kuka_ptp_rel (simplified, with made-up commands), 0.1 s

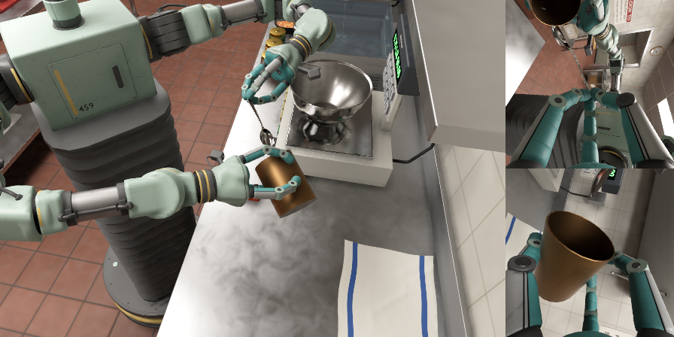R joints 94 12 -100 89 -128 2 -119, 557 225 379, 24 95 -18, 36 8 93, 73, tips 0 -81 147, 21 16 148, -21 16 148. L joints 119 94 -108 120 -41 65 -61, 360 269 422, 22 -94 -26, 42 -15 89, 0, tips 0 9 146, 4 -4 145, -6 -3 146. Torso joints 497. Camera 896 -75 912, -55 36 -76, 55 84 0

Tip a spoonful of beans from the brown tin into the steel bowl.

R: PTP_REL {A1 0.09, A2 0.05, A3 -0.06, A4 0.05, A5 0.10, A6 -0.05, A7 0.01}
R: GRIP(58.4)
L: PTP_REL {A1 -0.04, A2 -0.09, A3 -0.02, A4 0.04, A5 0.06, A6 -0.18, A7 0.04}
L: GRIP(16.4)
